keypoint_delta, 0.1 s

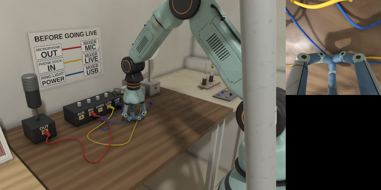R -40 482 899, 0 100 0, 73 0 69, 0, tips 0 -11 130, 7 1 133, -7 0 133. Base. Camera 493, 0 38 93, 100 0 0

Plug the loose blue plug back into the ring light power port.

R514499480500500500500500500t500503498i488496492m512497491 B500500500
